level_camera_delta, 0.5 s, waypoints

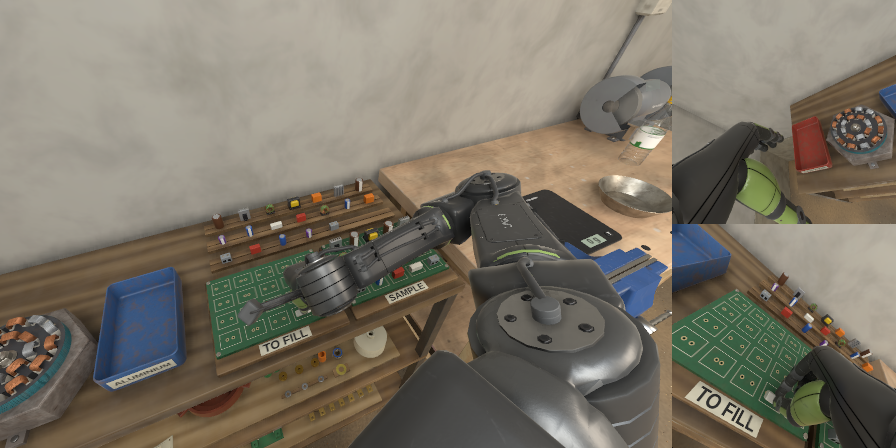R -66 517 315, 1 100 0, -41 1 91, 0, tips 14 40 124, 17 51 124, 6 43 72, -10 41 64, -21 39 58. L -569 222 1, 0 100 0, 66 0 -75, 96, tips 15 12 123, 21 -106 124, 4 -106 125, -13 -107 122, -28 -104 102. Base. Head -42 43. Camera 552, 0 68 73, 100 0 0

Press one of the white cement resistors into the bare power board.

R498509505500500500500t501508498i501497499m500501495r500500496l501502496 L501500500 B500500500
